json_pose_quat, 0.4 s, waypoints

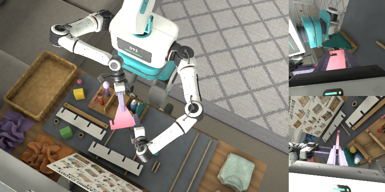R 409 82 221, 42 35 -84, -65 -53 -54, 8. L 410 164 149, -64 -54 -54, 41 35 -84, 59. Base. Camera 904 443 1583, -40 -20 -89, -49 87 3
{"right": {"position": [0.409, 0.082, 0.221], "rotation": [0.257, -0.866, 0.411, -0.121], "gripper": 0.008}, "left": {"position": [0.410, 0.164, 0.149], "rotation": [0.203, -0.370, -0.797, 0.433], "gripper": 0.059}, "base": [0.000, 0.000, 0.000]}

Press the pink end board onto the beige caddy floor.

{"right": {"gripper": 0.000}, "left": {"rotation": [0.202, -0.370, -0.797, 0.434], "gripper": 0.085}}
